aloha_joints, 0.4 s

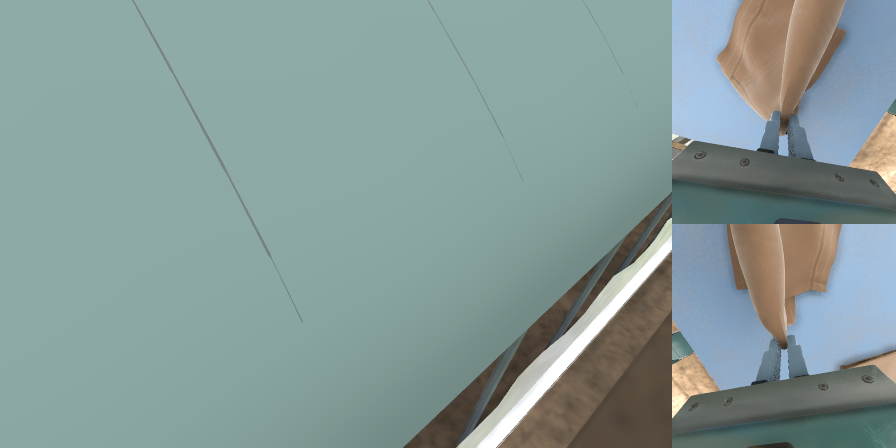R joints 104 28 -93 104 95 -88 -15, 451 -73 166, 15 0 -99, 99 -1 15, 11. L joints 102 42 -91 108 93 -91 -24, 457 158 169, 15 0 -99, -99 1 -15, 12. Torso joints 322. Base. Camera 1344 -1074 1065, -57 49 -66, 64 77 2
[1.782, 0.742, -1.584, 1.891, 1.622, -1.580, -0.427, 0.11, 1.818, 0.493, -1.630, 1.807, 1.654, -1.537, -0.255, 0.10, 0.322, 0.000, 0.000, 0.000]

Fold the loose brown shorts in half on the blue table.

[1.712, 0.822, -1.618, 2.087, 1.541, -1.525, -0.311, 0.07, 1.757, 0.513, -1.668, 1.985, 1.574, -1.484, -0.096, 0.08, 0.322, 0.000, 0.000, 0.000]
